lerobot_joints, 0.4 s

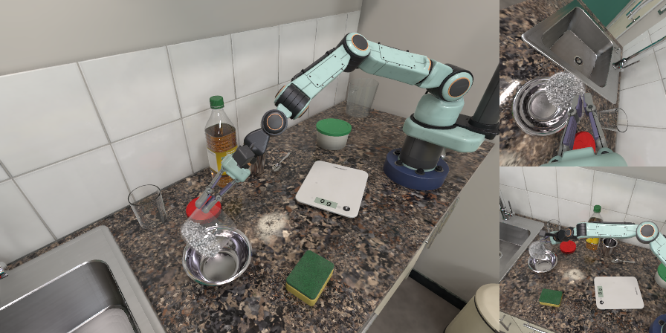R joints 39 68 54 62 26 -1 77, 643 -171 1086, 79 -13 -60, 43 -58 69, 4. Camera 812 175 1432, -52 -63 -58, -75 66 -4
{"j1.pos": 38.6, "j2.pos": 68.5, "j3.pos": 54.4, "j4.pos": 62.4, "j5.pos": 26.0, "j6.pos": -0.7, "j7.pos": 76.9, "grip.pos": 4}

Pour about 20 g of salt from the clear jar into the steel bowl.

{"j1.pos": 35.5, "j2.pos": 74.7, "j3.pos": 53.8, "j4.pos": 56.4, "j5.pos": 19.4, "j6.pos": -11.0, "j7.pos": 78.5, "grip.pos": 1}
